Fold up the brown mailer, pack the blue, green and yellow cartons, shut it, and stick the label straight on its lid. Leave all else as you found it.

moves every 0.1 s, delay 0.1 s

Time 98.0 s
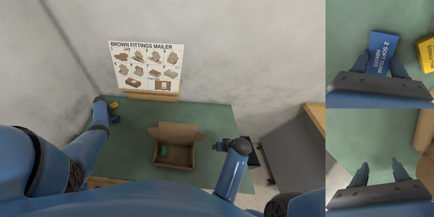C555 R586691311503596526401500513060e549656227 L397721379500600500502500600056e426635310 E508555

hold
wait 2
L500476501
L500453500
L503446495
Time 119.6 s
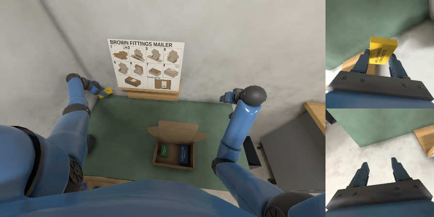C555 R590636360513582556402500522060e567647277 L391677413535586537441490580052e410612323 E508555

R500480499e500480499 L500480499e500480500
R500483500e499481498 L500483500e500478501
R500488500e499484496 L500488500e499479501
R500493500e499491497 L501493500e500488501
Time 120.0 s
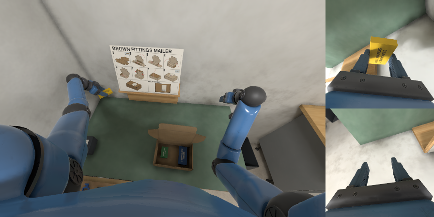C555 R590637360513582556402500522060e566648276 L391678413535586537441490580052e410611323 E508555

hold
L500499500
hold
hold
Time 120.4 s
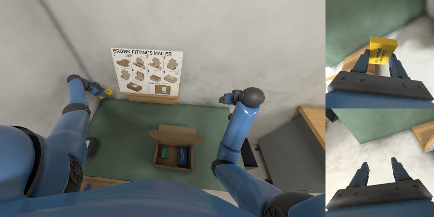C555 R590638360513582556402500522060e566649276 L391679413535586537441490580052e410612323 E508555

hold
B498499500
B490495500
B479490500
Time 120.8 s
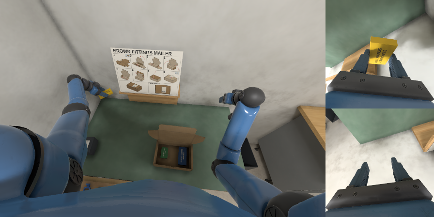C556 R590638359513582556402500522060e567649274 L391679412535586536441490580052e410612322 E508555

B468486500
R503497492 B459481500
B451477500
B447475500
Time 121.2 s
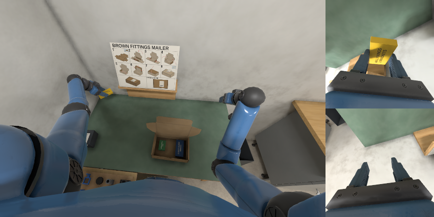C555 R590638360513582556402500522060e567649275 L391679412535586537441490580052e410612323 E508555

B444475500
B443474501
B445474501
B450476500
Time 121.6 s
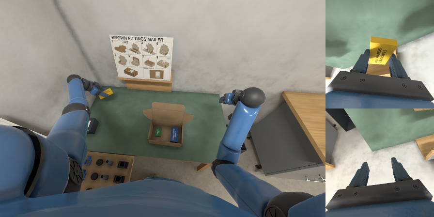C555 R590637360513582556402500522060e566649276 L391679413535586537441490580052e410612323 E508555

B456480500
B463483500
B472487500
B483492500
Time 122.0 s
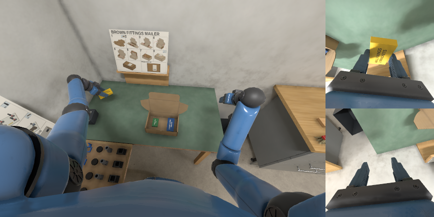C555 R590637360512581557402500522060e566649277 L391678413535586537441489580052e409613325 E508555

hold
hold
hold
hold
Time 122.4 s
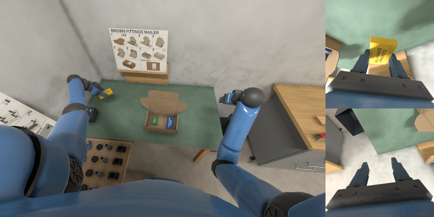C555 R590638360513582556402500522060e567649275 L391679412535586537441490580052e410612322 E508555

hold
hold
hold
hold
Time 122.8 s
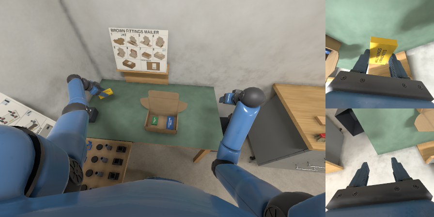C555 R590637360512582557402500522060e566649276 L391678413535586537441490580052e409612324 E508555

hold
hold
L508503492500498500500
L516504482500496500500
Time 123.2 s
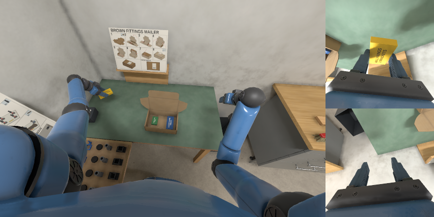C555 R590638360513582556402500522060e567649275 L392679411534586537440490579052e412617320 E508555

L520505478500495499500
L521505477500495499500
L527510471499493499500
L534513465499491498500
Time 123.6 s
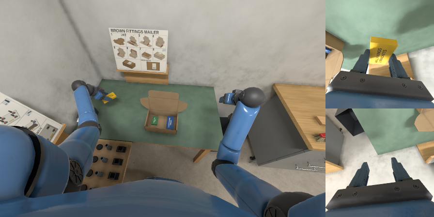C555 R590637360513582556402500522060e566649276 L402682401531586540433491573052e421635307 E508555

L537513462499491498500
L537512461499491498500
L536512461500491499500
L537513462500491499500
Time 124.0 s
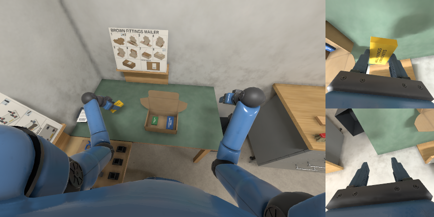C555 R590638360513582556402500522060e566649275 L418688384527586543423492563052e435650286 E508555

L540513467499491498500
L543513475499491498500
L548512486499491499500
L551511496499491499500
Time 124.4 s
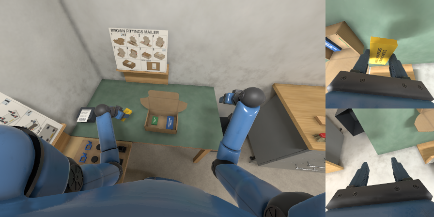C555 R590637360513582556402500522060e566649276 L437694373522586546414494551052e445656270 E508555

L552511502500491498500
L552510505500491498500
L552510506499491499500
L552510507499491499500
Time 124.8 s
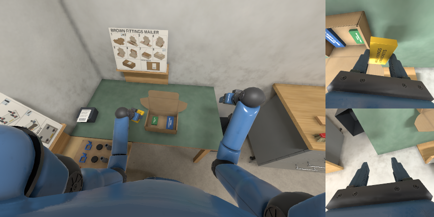C555 R590638360513582556402500522060e566649276 L460699374516586548408496538052e449656267 E508555

L553510507500491498500
L553510506500491498500
L552510506500491498500
L550509506499491498500
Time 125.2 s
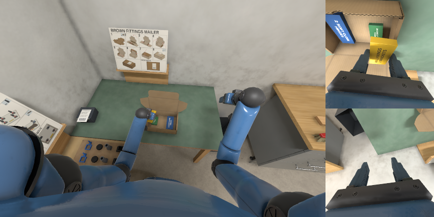C555 R590638360513582556402500522060e566649276 L484703377511586549403498524052e454655272 E508555

L544508505499491499500
L535506504499492499500
L519503502500495499500
L505500500
